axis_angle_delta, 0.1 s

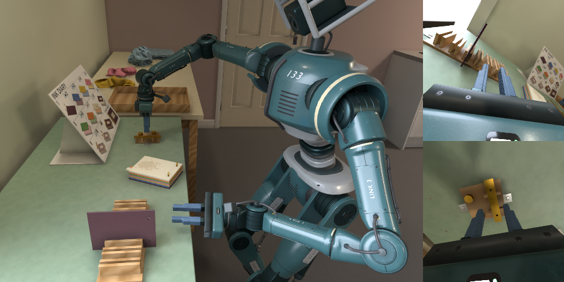R 492 -402 63, 1 0 -100, 15 99 0, 40. L 463 167 66, 97 -25 1, -23 -88 40, 22. Base. Camera 572 801 604, -26 -86 -45, -96 26 5

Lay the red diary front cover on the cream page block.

left position: 1.0 2.3 -0.1; rotation: 0.94 -0.21 0.28 8.9
